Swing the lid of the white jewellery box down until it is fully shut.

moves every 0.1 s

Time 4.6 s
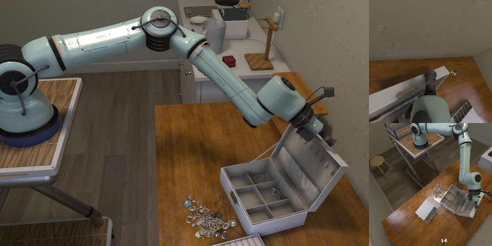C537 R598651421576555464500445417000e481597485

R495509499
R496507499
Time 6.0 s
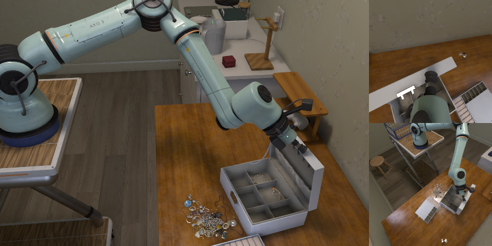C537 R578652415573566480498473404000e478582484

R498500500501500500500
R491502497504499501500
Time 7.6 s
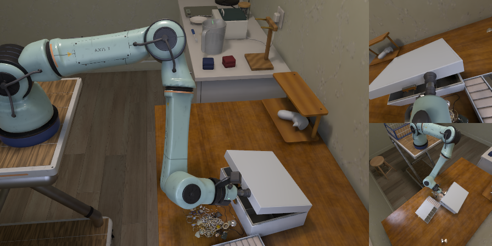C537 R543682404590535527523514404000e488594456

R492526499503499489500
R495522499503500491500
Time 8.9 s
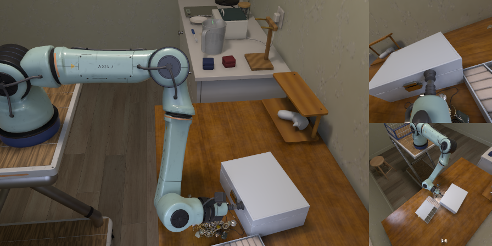C537 R539692403593524529526515404040e490608449

R495473499496500513500e497464514
R492464499495500515500
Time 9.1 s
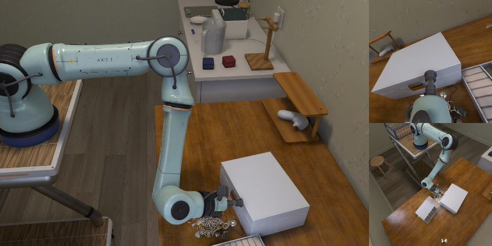C537 R538686402590533528524515404040e489600452

R489458497496500515500
R488459497496500514500
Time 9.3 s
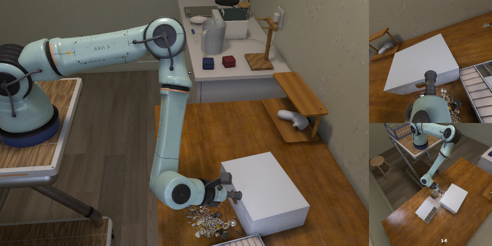C537 R536677402586544526522514404040e487590456

R488463497496500512500
R491472498497500509500
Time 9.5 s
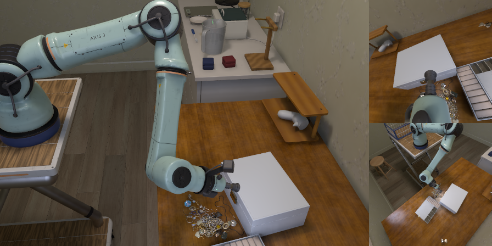C537 R533669401581553525521513403040e485581460

R494481499499500505500
R497490500500500502500
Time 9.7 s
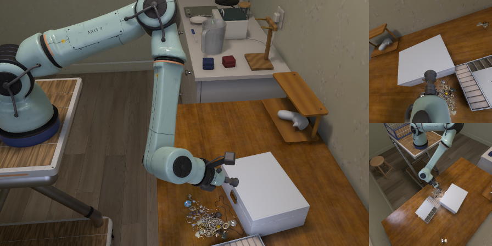C537 R532665401579557524521513403040e483577461

hold
hold
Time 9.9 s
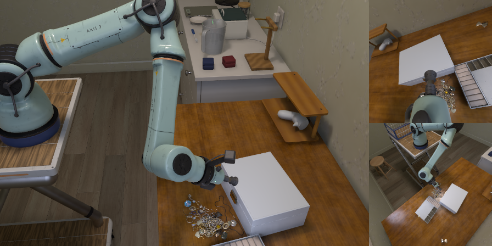C537 R532665400578557524520513403040e483576461

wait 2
R499498501
R499497501
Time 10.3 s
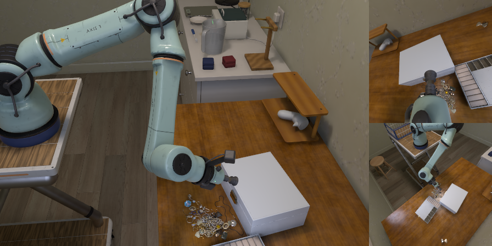C537 R532664401578557524520513403040e483576461

hold
hold
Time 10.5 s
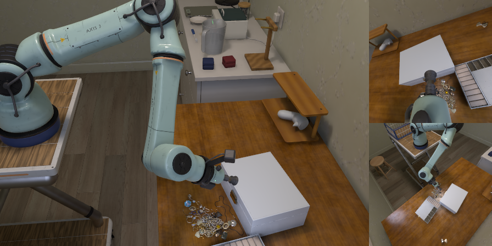C537 R532664401578557524520513403040e483576461

hold
hold
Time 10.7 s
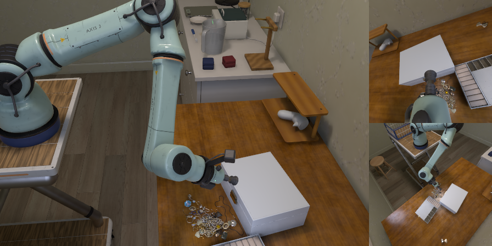C537 R532664401578557524520513403040e483576461

hold
hold
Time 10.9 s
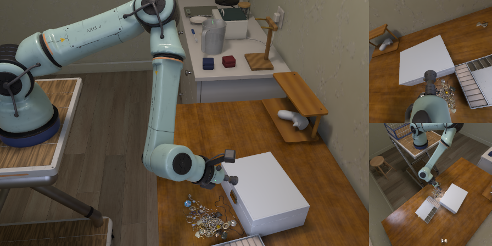C537 R532664401578557524520513403040e483576461

hold
hold
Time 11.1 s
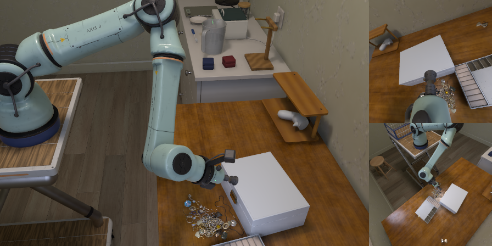C537 R532664401578557524520513403040e483576461

done
